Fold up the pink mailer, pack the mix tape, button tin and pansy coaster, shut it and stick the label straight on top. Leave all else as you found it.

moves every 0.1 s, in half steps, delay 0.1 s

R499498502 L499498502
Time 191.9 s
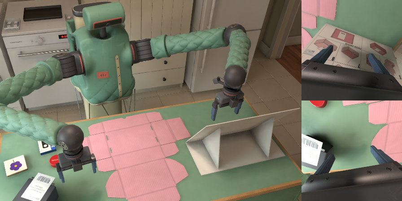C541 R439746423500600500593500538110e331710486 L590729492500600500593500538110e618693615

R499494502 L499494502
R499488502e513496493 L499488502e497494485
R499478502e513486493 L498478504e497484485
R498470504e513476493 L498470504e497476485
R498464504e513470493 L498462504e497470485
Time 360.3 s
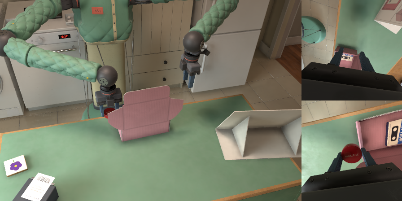C541 R464741505499600500595501530057e343673548 L551713529500600500530500405050e610640641

R622498541e619512482
R622498541e625512487
R622498541e628510492
R615502538
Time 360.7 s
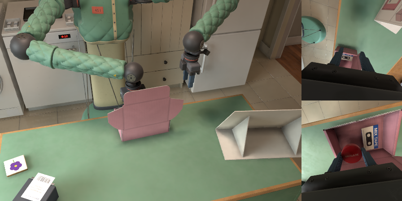C541 R491741513499600501595500530057e366674544 L550712529500600500530500405050e610639641

R590512529
R559524519
R522544510
R500558502e526538503
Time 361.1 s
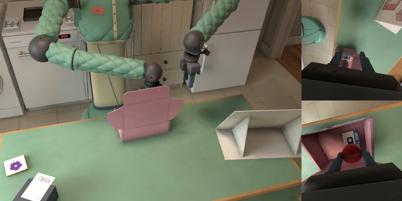C541 R509746519499600500595501530057e384677544 L551712529500600500530500405050e610639640

R492570500e520546504
R496572501e524546504
R497562504
R500542502500500500513
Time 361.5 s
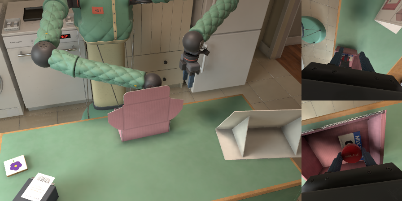C541 R508761519500600500595500530057e386684545 L550712529500600500530500405050e610639640

R498520502
hold
hold
R498496502
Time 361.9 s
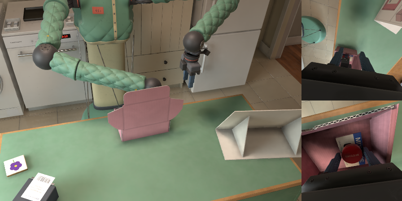C541 R509766519500600500595500530070e386688545 L551712529500600500530500405050e610639641

hold
hold
R498440502
R492384500498500500539e499448496
R471376492498498500500e483440495
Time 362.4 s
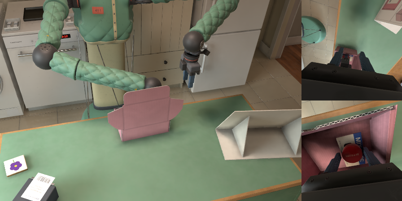C541 R509762518499600501595500530070e386686545 L550713529500600500530500405050e610639640

R441414487
R403450474502496500500
R376478465e406500503
R358494457500496500500e391502506
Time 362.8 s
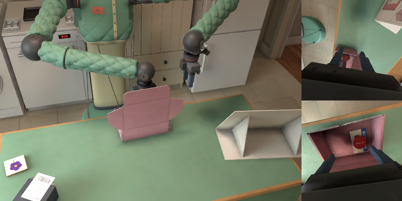C541 R497742515500600500595501532109e374675544 L550712529500600500530500405050e610639640

R357498459500494500500e394500513
R353500458500494500500e395508517
R359494459500494500500e400506522
R361502458502494500500e410512524
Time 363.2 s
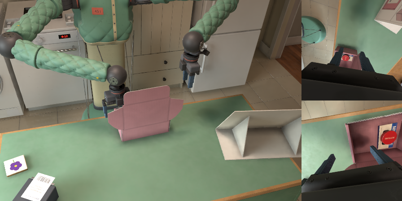C541 R467742506500600500593500536109e347674547 L550712529500600500530500405050e610640641

R369504451502494500500e420508526
R369512441500492502500e432514524
R373510431500490502500e441512523
R373516429500490500500e451514521 Le491508482
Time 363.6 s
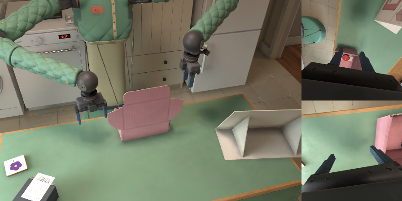C541 R439743495500600500591500541109e326674553 L550712529500600500530500405050e610639641

R377514430500490500500e460516519
R375514428500490500500e466512518
R369520426500490502500e473516515
R368516424498490502500e482516509
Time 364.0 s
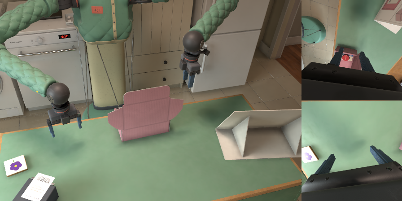C541 R412747479500600501588500548109e314676559 L550712529500600500530500405050e610639641

R375516428498490500500e489518506
R375514428498490500500e495516503
R375516430500488500500e507516497
R377514428500490502500
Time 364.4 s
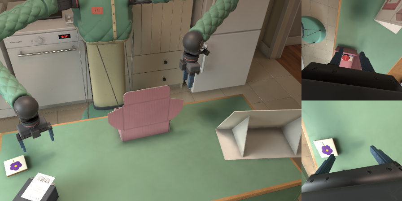C541 R385751463500600500584500554109e307678563 L550712529500600500530500405050e610640641

R384514433498490502500
R428510460
R476500487
hold
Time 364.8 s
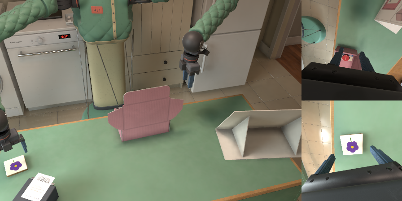C541 R362755450500600500580500560109e306681564 L550712529500600500530500405050e610639641

hold
hold
R502496502500500500500
R501518504500508500500
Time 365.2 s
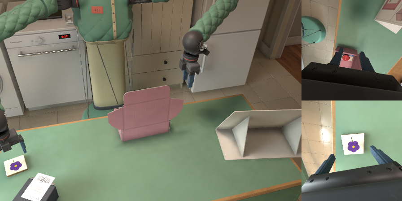C541 R362755449500600500580500560109e306680564 L550712529500600500530500405050e610639641

R504556509500522500500e527530487
R504574511500524500500e529538485
R502564509500516500500e529538487
R501538506e527528489
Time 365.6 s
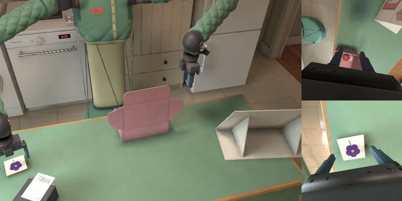C541 R363765450500600500587500550109e307684563 L550713529500600500530500405050e610640641

R501516504500502500500
hold
hold
R501496504500500500494
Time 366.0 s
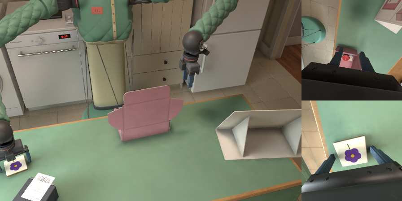C541 R363770451500600500588500547109e308687563 L550712529500600500530500405050e610639641

hold
R500498502
R500498502500500500494
R500496502500500500494
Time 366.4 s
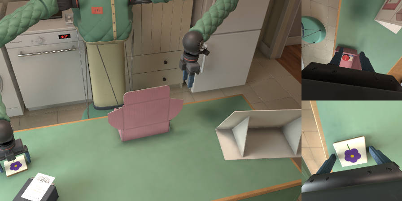C541 R363770451500600500588500547103e308687563 L550712529500600500530500405050e610640641

R500496502498500500494
R500496502498500500494
R499496504500500500494
R501496504500500500494
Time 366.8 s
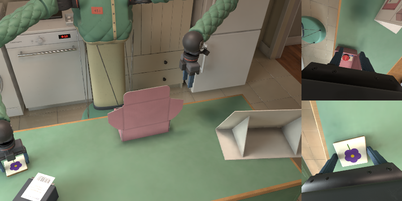C541 R363770451500600500588500547091e308687563 L550712529500600500530500405050e610640641

R502496502500500500494
R500496502500500500494
hold
R500496502500500500494
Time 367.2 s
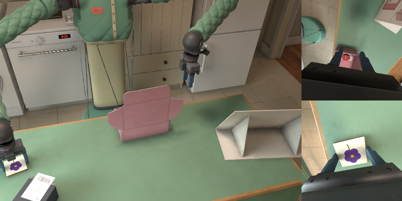C541 R363770451500600500588500547084e308687563 L550712529500600500530500405050e610640641

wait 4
R502496502
hold
hold
hold
R503462505500498500500
R512430510500494500500
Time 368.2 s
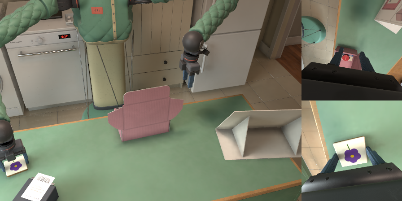C541 R363770451500600500588500547084e308687563 L550712529500600500530500405050e610640641

R538426525500484500500e512472490
R565444543500472500500
R591460556500460500500
R608468565502450500500
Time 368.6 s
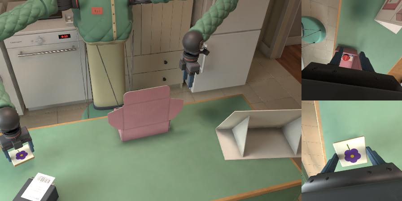C541 R373757457500600499580501561084e306681564 L550712529500600500530500405050e610640641

R613472570502448500500e534492480
R615470571500448500500e539490477
R613468570500448500500e541492477
R611470572502448500500e548502474
